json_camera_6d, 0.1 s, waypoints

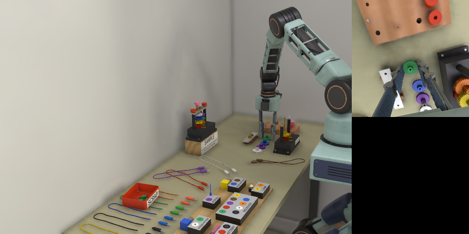R 412 80 1869, 5 95 31, 86 12 -50, 36. Base. Camera 1358, -5 -95 -31
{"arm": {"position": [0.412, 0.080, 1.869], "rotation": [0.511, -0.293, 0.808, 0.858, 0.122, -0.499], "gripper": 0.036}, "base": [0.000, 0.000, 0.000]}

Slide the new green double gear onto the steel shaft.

{"arm": {"position": [0.418, 0.019, 1.828], "rotation": [0.509, -0.291, 0.810, 0.860, 0.122, -0.496], "gripper": 0.026}, "base": [0.000, 0.000, 0.000]}
